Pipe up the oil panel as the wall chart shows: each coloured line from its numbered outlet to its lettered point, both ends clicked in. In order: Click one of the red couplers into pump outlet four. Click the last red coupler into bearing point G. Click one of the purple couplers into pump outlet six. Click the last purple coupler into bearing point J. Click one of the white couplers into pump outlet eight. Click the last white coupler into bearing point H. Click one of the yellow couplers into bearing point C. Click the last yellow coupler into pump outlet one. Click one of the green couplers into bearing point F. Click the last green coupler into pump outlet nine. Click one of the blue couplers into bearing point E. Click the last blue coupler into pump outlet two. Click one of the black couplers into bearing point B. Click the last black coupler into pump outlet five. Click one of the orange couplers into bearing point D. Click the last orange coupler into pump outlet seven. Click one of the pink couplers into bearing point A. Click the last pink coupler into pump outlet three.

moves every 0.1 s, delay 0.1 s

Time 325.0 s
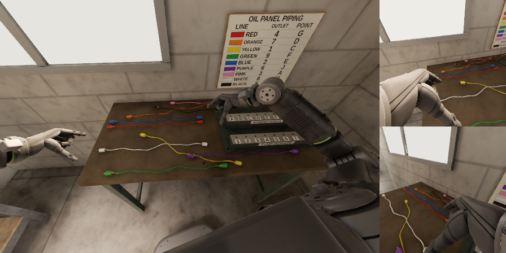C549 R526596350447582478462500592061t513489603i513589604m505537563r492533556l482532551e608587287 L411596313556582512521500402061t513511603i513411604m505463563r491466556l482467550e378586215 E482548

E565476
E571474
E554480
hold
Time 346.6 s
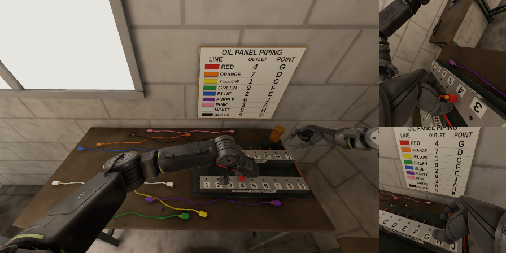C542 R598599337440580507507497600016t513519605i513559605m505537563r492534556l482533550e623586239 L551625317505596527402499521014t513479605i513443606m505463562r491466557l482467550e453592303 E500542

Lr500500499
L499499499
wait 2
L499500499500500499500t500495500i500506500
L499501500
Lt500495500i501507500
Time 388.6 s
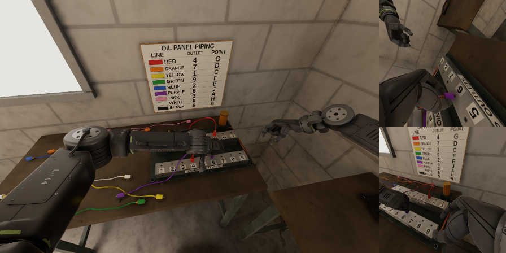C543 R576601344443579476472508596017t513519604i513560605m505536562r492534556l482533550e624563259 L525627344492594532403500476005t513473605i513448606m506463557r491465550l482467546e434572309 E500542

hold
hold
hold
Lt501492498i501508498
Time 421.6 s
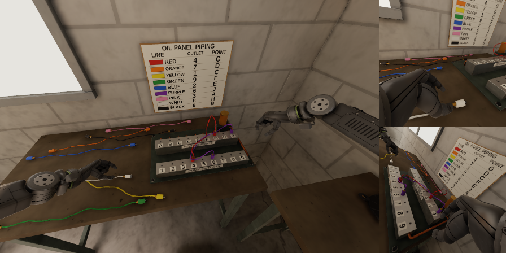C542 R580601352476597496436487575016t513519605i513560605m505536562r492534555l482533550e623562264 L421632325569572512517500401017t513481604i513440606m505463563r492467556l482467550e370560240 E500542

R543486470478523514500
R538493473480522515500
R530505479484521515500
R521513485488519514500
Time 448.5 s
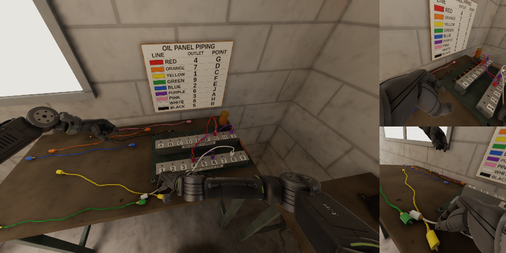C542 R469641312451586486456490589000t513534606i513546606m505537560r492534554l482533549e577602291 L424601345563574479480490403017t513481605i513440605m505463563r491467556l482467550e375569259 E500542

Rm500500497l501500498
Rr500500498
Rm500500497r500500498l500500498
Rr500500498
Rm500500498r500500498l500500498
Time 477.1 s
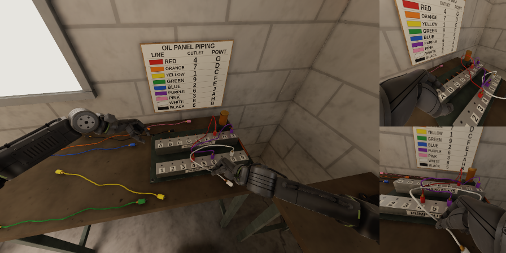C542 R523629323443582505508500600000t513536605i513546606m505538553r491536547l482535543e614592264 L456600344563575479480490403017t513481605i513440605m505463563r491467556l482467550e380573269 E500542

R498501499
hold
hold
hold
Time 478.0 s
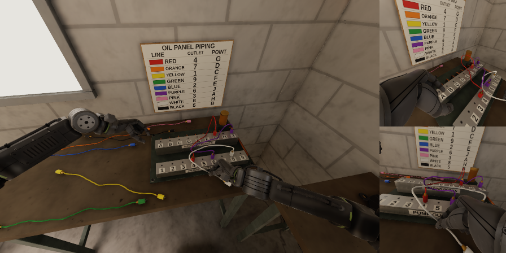C542 R521631323443582507508497600000t513536605i513546606m505538553r491536547l482535543e612595263 L456600344563575479480490403017t513481605i513440605m505463563r491467556l482467550e380573269 E500542

R492511499508500499500
R492510498508500499500
hold
R497503498
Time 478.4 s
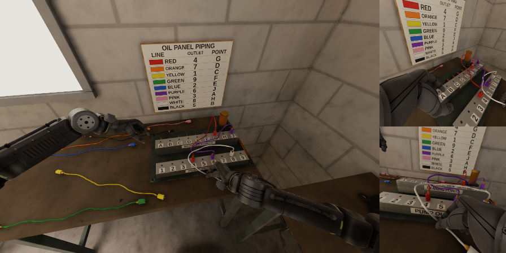C542 R518635323444582515508488599000t513536605i513546606m505538553r491536547l482535543e610600262 L456600344563575479480490403017t513481605i513440605m505463563r491467556l482467550e380573269 E500542

hold
hold
hold
hold
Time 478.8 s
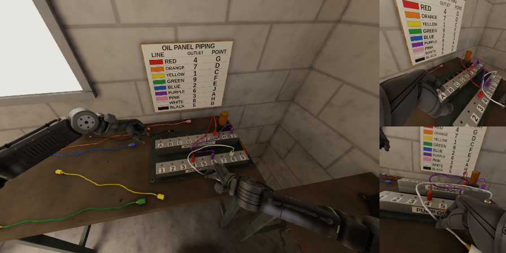C542 R518635323444581516508487599000t513536605i513546606m505538553r491536547l482535543e610600261 L456600344563575479480490403017t513481605i513440605m505463563r491467556l482467550e380573269 E500542

Rt501518493i503482493
Rt500505497i501493497m500499502r500499503l500500501
Rt500489499i499507499m500499504r500497505l500499503
Rt499483499i498513499m500498507r500498507l501498504
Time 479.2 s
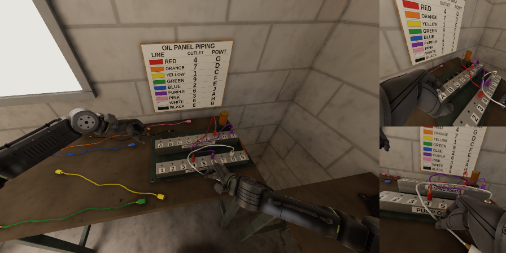C542 R518635323444581516508487599000t513536606i514546606m505537554r491536548l482535543e610600261 L456600344563575479480490403017t513481605i513440605m505463563r491467556l482467550e380573269 E500542

Rt500482499i499515499m500500505l500499503
Rt500490500i499509500r500500503
Ri500503500m500500502r500500502l500500501
Rm500500502l500500501
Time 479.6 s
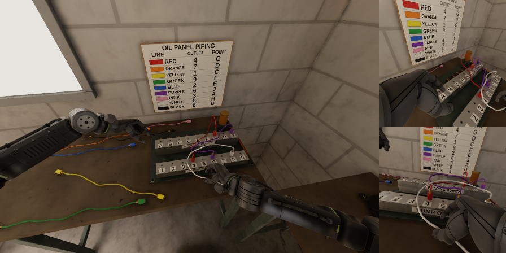C542 R518635323444581516508487599017t513518605i513560605m505536560r492534555l481534547e610600261 L456600344563575479480490403017t513481605i513440605m505463563r491467556l482467550e380573269 E500542

Rt500501500l500500501
Rl500500501
hold
Rl501499502
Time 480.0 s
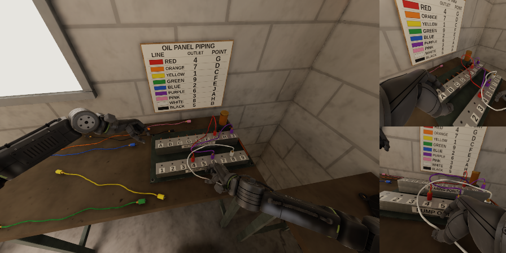C542 R518635323444581516508487599017t513519605i513560605m505536562r492534556l481534548e610600261 L456600344563575479480490403017t513481605i513440605m505463563r491467556l482467550e380573269 E500542

R501497499
R503492499
R506486498
R509479496
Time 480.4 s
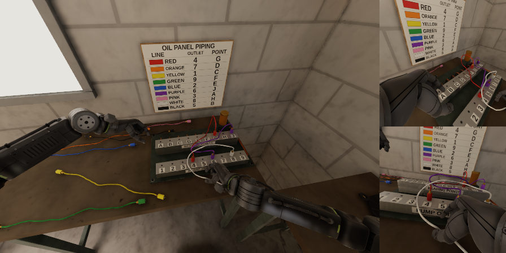C542 R518634323444581516508486599017t513519605i513560605m505536562r492534556l482533550e610599261 L456600344563575479480490403017t513481605i513440605m505463563r491467556l482467550e380573269 E500542

R511474495e512481501
R513469495e514477501
R514466496e515475500
R514465496e514475499
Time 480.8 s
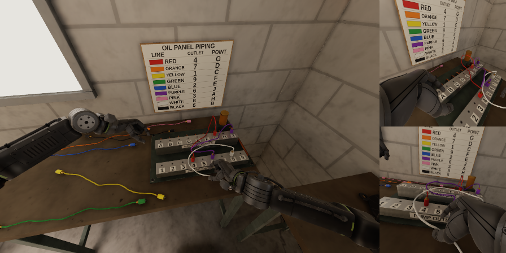C542 R522625322444581516508486599017t513519605i513560605m505536562r492534556l482533550e615592261 L456600344563575479480490403017t513481605i513440605m505463563r491467556l482467550e380573269 E500542

R514466495e514475497
R513469495e512477497
R510477497e509483497
R505487498e505490499
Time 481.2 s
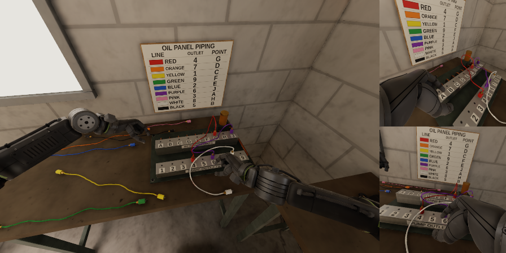C542 R526614320444581516508486599017t513519605i513560605m505536562r492534556l482533550e619585260 L456600344563575479480490403017t513481605i513440605m505463563r491467556l482467550e380573269 E500542

hold
hold
R500499499
hold
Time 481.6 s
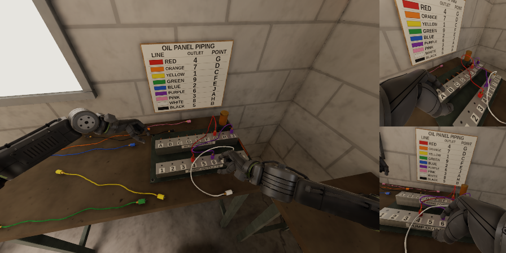C542 R527612320444581516508487599017t513519605i513560605m505536562r492534556l482533550e620584260 L456600344563575479480490403017t513481605i513440605m505463563r491467556l482467550e380573269 E500542

hold
hold
hold
R508498507495495503500 L514500498500499499500
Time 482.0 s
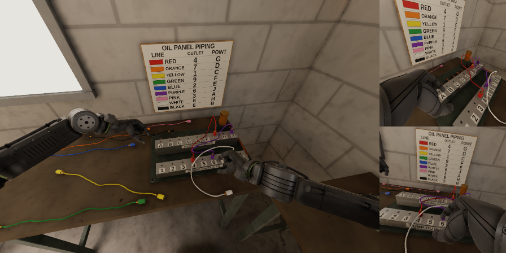C542 R527612320444581516508487599017t513519605i513560605m505536562r492534556l482533550e620584260 L456600344563575479480490403017t513481605i513440605m505463563r491467556l482467550e380573269 E500542

R518495517489489507500 L529501496500498499500
R532490531484486509500 L547502495
R543484541483485511500 L559503494500499499500
R551478549483487512500 L567503493500499498500
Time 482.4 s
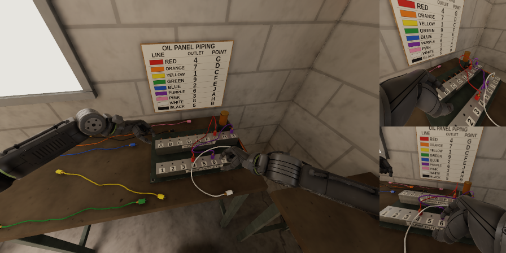C542 R533611326439579498497500600016t513519605i513560605m505536562r492534556l482533550e623574260 L466601344564574480481490402017t513481605i513440605m505463563r491467556l482467550e385576275 E500542

R554475550483488511500 L570502492
R557473544486489510500 L571501489501498498500
R560474534489490507500 L571499487501497498500
R565475520495494504500 L571497484502495498500e544516533
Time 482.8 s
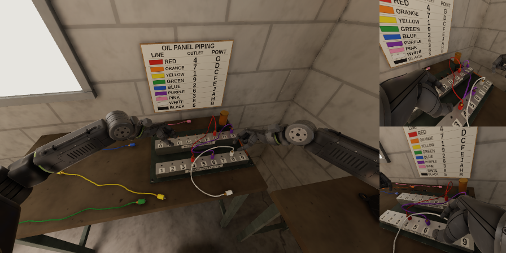C543 R552604342432569475483518597016t513519605i513560605m505536562r492534556l482533550e622572264 L489602341566573481482491402017t513481605i513440605m505463563r491467556l482467550e396582286 E500542

R568477507500497500500 L570496482503494498500
R568482494505500497500 L566498481503493498500
R565489487507502495500 L560503481503493498500
R551502486 L546512485503494499500
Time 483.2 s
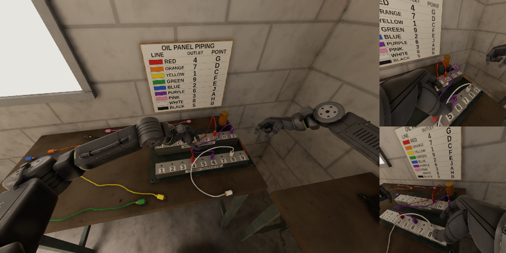C543 R574597344433569473479518596016t513519605i513560605m505536562r492534556l482533550e624568259 L512601336568572487488493401017t513481605i513440605m505463563r491467556l482467550e412588295 E500542

R535513490502500497500 L531518489503495499500
R517514494 L515516494
hold
L500503499
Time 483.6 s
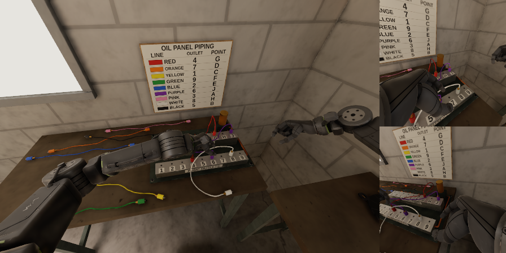C542 R585600342434571475480515597016t513519605i513560605m505536562r492534556l482533550e625567256 L523606333569572492493496400017t513481605i513440605m505463563r491467556l482467550e419594296 E500542

hold
hold
hold
hold
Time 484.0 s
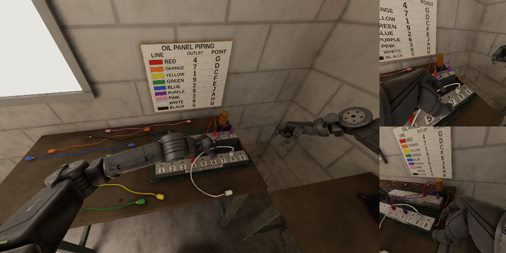C542 R586601341435571475480516597016t513519605i513560605m505536562r492534556l482533550e625567255 L523607333569572493494496400017t513481605i513440605m505463563r491467556l482467550e419594296 E500542

hold
R498499499 L497500499
R497499499 L496500499
hold
hold
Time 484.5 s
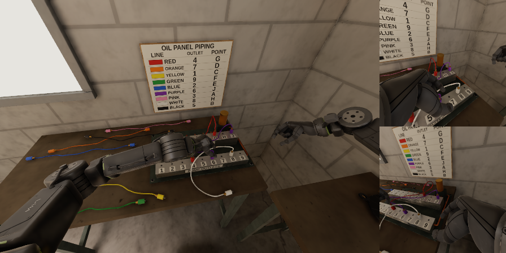C542 R586601341435571475480516597016t513519605i513560605m505536562r492534556l482533550e625567255 L523607333569572493494496400017t513481605i513440605m505463563r491467556l482467550e419594296 E500542

hold
hold
B496499500
B484497501
B468494502
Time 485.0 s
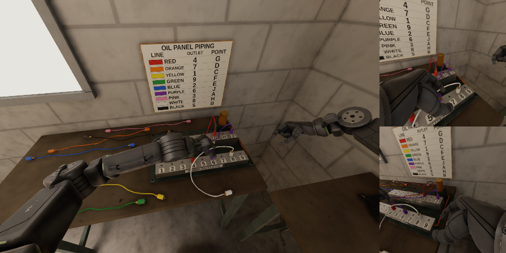C543 R586601341435571475480516597016t513519605i513560605m505536562r492534556l482533550e625567255 L522607333569572493494496400017t513481605i513440605m505463563r491467556l482467550e419594295 E500542

B457492502
B454491501
B459492501
R499501504 B471495501
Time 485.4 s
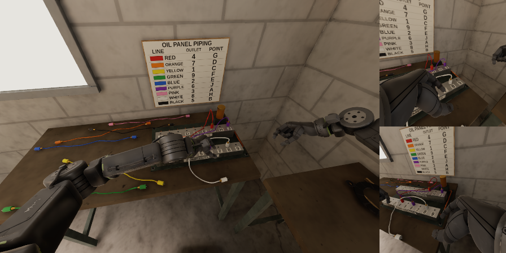C542 R586600341435572475480515597016t513519605i513560605m505536562r492534556l482533550e626567254 L522607333569572493494497400017t513481605i513440605m505463563r491467556l482467550e419594295 E500542

hold
hold
hold
hold
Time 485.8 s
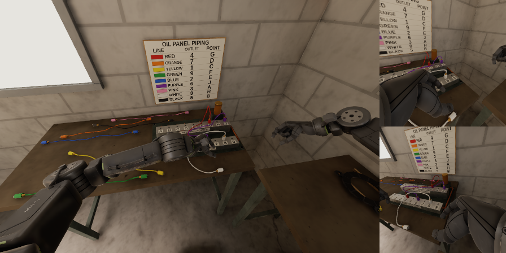C542 R585600342435572475480515597016t513519605i513560605m505536562r492534556l482533550e625567257 L522607334569572493494496400017t513481605i513440605m505463563r491467556l482467550e418594297 E500542

hold
hold
hold
hold
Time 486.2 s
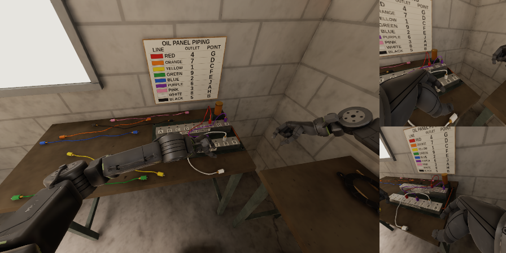C542 R586600342435572475480515597016t513519605i513560605m505536562r492534556l482533550e625567256 L522607333569572493494496400017t513481605i513440605m505463563r491467556l482467550e418594296 E500542

hold
hold
hold
L499501498
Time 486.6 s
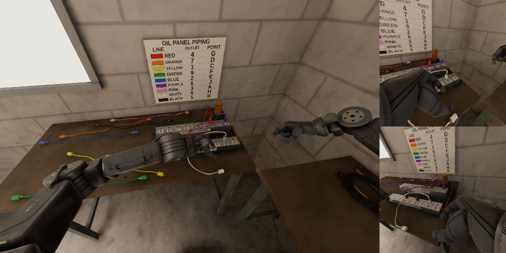C543 R586601342435571475480516597016t513519605i513560605m505536562r492534556l482533550e625567255 L522607333569572493494496400017t513481605i513440605m505463563r491467556l482467550e419594295 E500542

L499511501499498500500
L498523503499495501500
L498536499499490502500
L498544493501487503500
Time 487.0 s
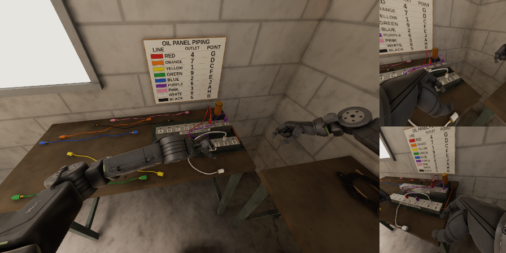C542 R586601342435571475480516597016t513519605i513560605m505536562r492534556l482533550e625567255 L522612334569572494497495400017t513481605i513440605m505463563r491467556l482467550e420598293 E500542

L499544487502485505500e514529483
L501538485503484505500e517526485
L503530488503486505500
L506523492503489504500
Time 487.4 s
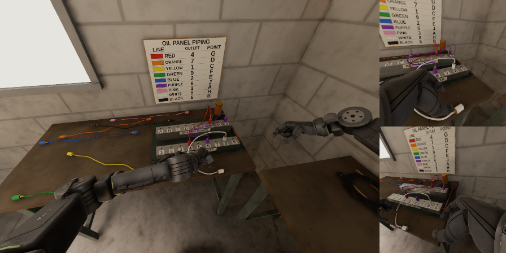C542 R586601342435572475480516597016t513519605i513560605m505536562r492534556l482533550e625567255 L522626331565576507514497401017t513481605i513440605m505463563r491467556l482467550e424607288 E500542

L506517496502492503500
L506512497501494502500
L504507498
hold
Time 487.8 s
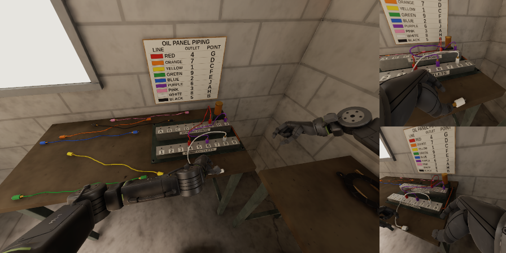C542 R586601342435571475480516597016t513519605i513560605m505536562r492534556l482533550e625567255 L524632330561578515523500403017t513481605i513440605m505463563r491467556l482467550e429611286 E500542

hold
hold
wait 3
L506507501500498500500t500499500i500501500
L513515502500496500500t500494499i500505499m500501498r500499499
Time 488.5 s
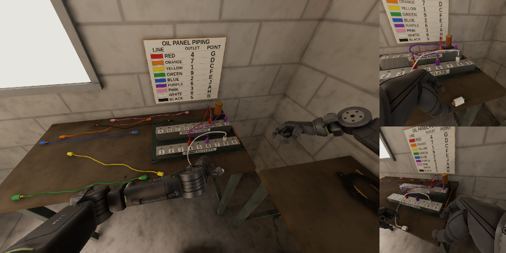C542 R586601342435571475480516597016t513519605i513560605m505536562r492534556l482533550e625567256 L525633330561578515524500403017t513481605i513440605m505463563r491467556l482467550e430611286 E500542

L517521503t500497500i500502500m500501499
L516522503t500498500i500502500
L511519502500499500500t500494499i500505499m500500499r500500499l500500499e513504499
L506515501t500499500i500501500m500500501r500501500l500500501
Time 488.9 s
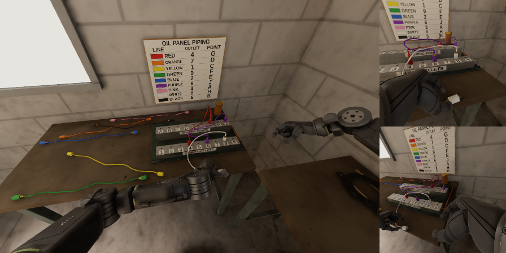C542 R586601342435571475480516597016t513519605i513560605m505536562r492534556l482533550e625567256 L530639331560578517527500404012t513478604i513443605m505464562r491466555l482467550e436614285 E500542

L503509500t500495499i500504499m500499500r500500499l500500499
Lt500503501i500498501m500500501r500500501l500500501
hold
hold
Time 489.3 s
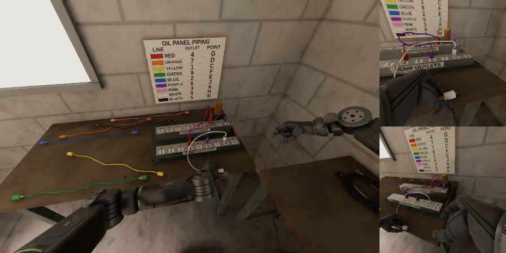C542 R586600342435572475480516597016t513519605i513560605m505536562r492534556l482533550e625567256 L532642332560578517528500404008t513475604i513446605m505464562r492466555l482467550e437614285 E500542

Li499497501
hold
Lt500496500i499500501
Lt500493499i500504500
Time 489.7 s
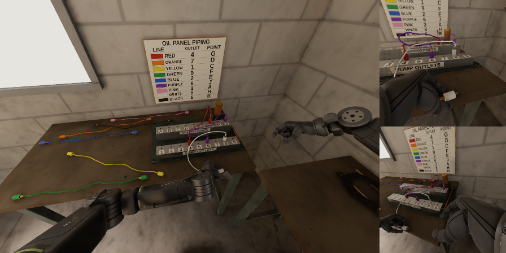C542 R586600342435571475480516597016t513519605i513560605m505536562r492534556l482533550e625567256 L532642332560578518528500404010t513477605i513445605m505464562r492466556l482467550e437614285 E500542

Li500505500
L499502499t500494500i500506500
Lt500498500i500504499
Lt501493498i501508497m500500498r500500498l501500498
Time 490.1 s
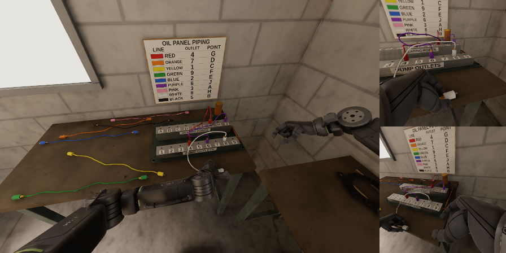C542 R586600342435572475480516597016t513519605i513560605m505536562r492534556l482533550e625567256 L532642332560578518528500404005t513473605i513447606m505464562r492466556l482467550e438614285 E500542

Lt501489496i502512495m500500497
Lt501488496i502513496r500500497
Lt501488496i502513496m500500497l501500498
Lm500500497r500500498
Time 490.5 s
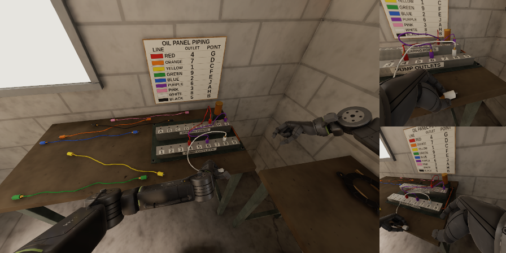C542 R586600342435571475480516597016t513519605i513560605m505536562r492534556l482533550e625567256 L532642332560578518528500404003t513472604i514448605m505464560r492466553l482467548e437614285 E500542

Lr500500498l500500498
Lm500500497r500500498l500500498
hold
Lm500500497r500500498l500500498
hold
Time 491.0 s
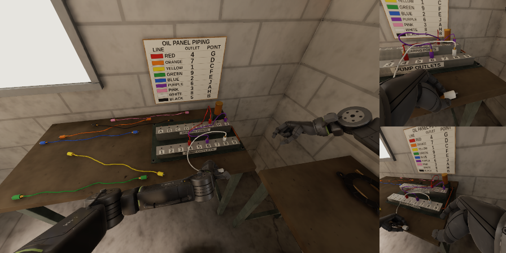C542 R586600342435572475480516597016t513519605i513560605m505536562r492534556l482533550e625567256 L532642332560578518528500404003t513471604i514448606m505464555r492467550l482467545e437614285 E500542

R492499499 L499494501500502501500
R478497499501500498500 L498480507500507504500t501490496i500511496m500499499r500499498l500499499
R461495500502501496500 L496463513501513506500t501492497i500509497
R447493500502501495500 L493452518502518507500t501495499i500506499r500499499e486464530
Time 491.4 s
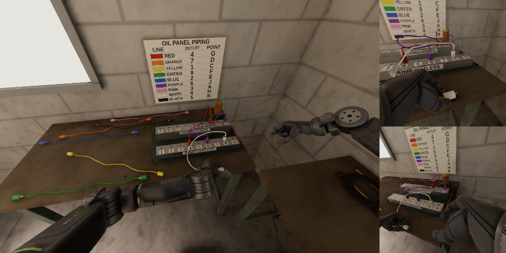C542 R580600342436573476481515597016t513519605i513560605m505536562r492534556l482533550e625567256 L531637334559580514522501402004t513472604i513448605m506463553r492466548l482466544e436611288 E500542

R438491499502501497500 L490449520503521506500t501495499i501505499m500500502r500499500e480458531
R435489499502500499500 L487452520503523505500r500499501l500500501e476457527
R435488499503499501500 L484454521503524504500t500494498i501506498m500500503
R436490499503498503500 L481454524504524505500t500493498i501507498m500500501
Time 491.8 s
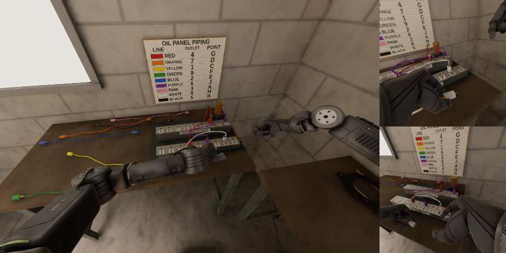C542 R560597342438575477481514597016t513519605i513560605m505536562r492534556l482533550e623569261 L528622340555583502496505400005t513472605i513448606m506463555r492465549l482466544e429597297 E500542

R442496499503498504500 L477453528506522507500t500492498i501508498
R456509498502498504500 L474452532508518512500t500491497i501509497m500500499
R471515498 L472454534510513516500t500494498i501506498
R486513498 L473460534511508518500t500495499
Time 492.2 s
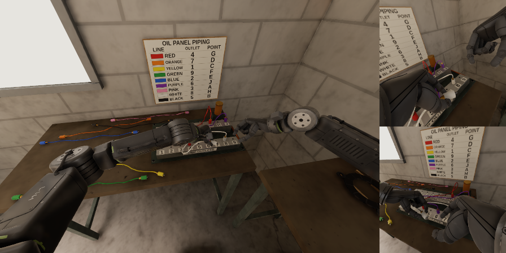C543 R544599342436573478479511597016t513519605i513560605m505536562r492534556l482533550e620573267 L520607350544590498473511404004t513472604i513448605m506463555r492465549l482466545e423582303 E500542

L476473530512506519500i501505499m500500501r500500501l501500501
L481491524512506517500m500500502e500478506
R499500499 L486504517510506514500e500488503
Le499494501
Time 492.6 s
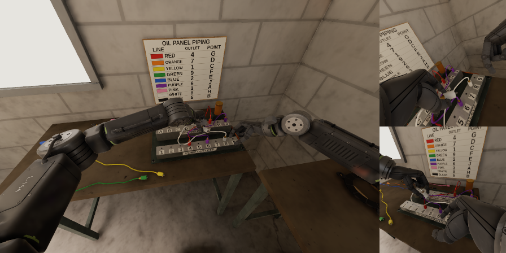C543 R542600342435573478478510597016t513519605i513560605m505536562r492534556l482533550e619574267 L512601360526596507463517409005t513472605i513448606m506463556r492465550l482466545e422573306 E500542

hold
L498501500502500501500
hold
hold
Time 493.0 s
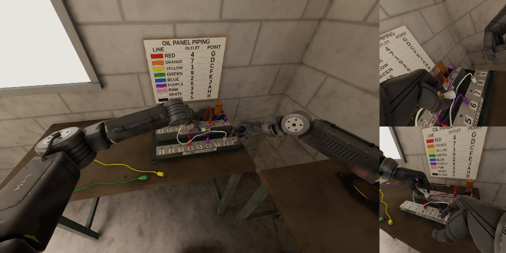C543 R542600342435573478479510597016t513519605i513560605m505536562r492534556l482533550e619574267 L511602361523597510462518410005t513472605i513448606m506463557r492465550l482466545e422572306 E500542

L499499498500500500500
hold
L499499499 B502501492
B506502477
B510503460
